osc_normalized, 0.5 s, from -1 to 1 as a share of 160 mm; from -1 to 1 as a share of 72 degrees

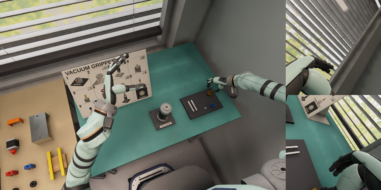R 469 -435 106, -1 1 -100, 89 45 0, 35, tips 13 15 104, 18 63 105, 3 63 106. L 447 43 540, 15 -98 12, -93 -18 -31, 81, tips 13 10 103, 18 -89 104, 3 -89 105. Base. Camera 182 134 953, 40 -19 -90, -35 -93 4

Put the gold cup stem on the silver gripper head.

[0.005, -0.088, -0.115, -0.003, -0.001, 0.032, 0.11, 0.000, 0.000, 0.000, 0.000, 0.000, 0.000, 0.000, 0.000, 0.000, 0.000, 0.000, 0.000, 0.000, 0.000, 0.000, -1.00, 0.000, 0.000, 0.000, 0.000, 0.000, 0.000, 0.000, 0.000, 0.000, 0.000, 0.000, 0.000]
